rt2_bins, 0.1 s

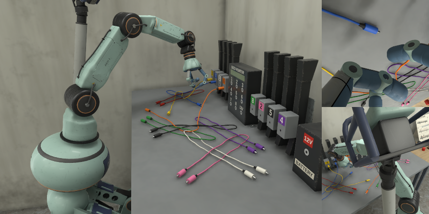R 507 176 96, 13 -33 -93, 32 -88 36, 35, tips 0 28 102, 21 12 133, -21 12 132. Base. Camera 197 -1059 447, 9 94 -33, 99 -12 -6

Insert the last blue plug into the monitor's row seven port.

0 128 128 128 128 128 128 193 128 128 128 128 128 128 128 128 128 128 128 128
